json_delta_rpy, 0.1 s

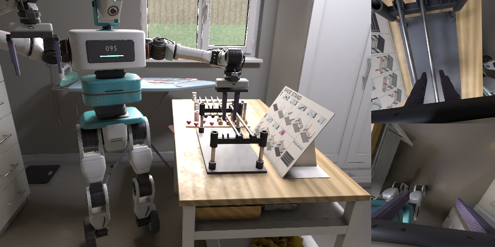R 260 -279 365, 0 0 -100, 0 -100 0, 128. L 450 435 159, 0 0 -100, -32 -95 0, 34. Base. Camera 1383 -156 553, -86 36 -36, 38 93 2

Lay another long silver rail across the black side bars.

{"left": {"position": {"x": -9.6, "y": 8.7, "z": 12.7}, "rotation": {"roll": 0.0, "pitch": -0.1, "yaw": -0.5}, "grip": 0.24}}
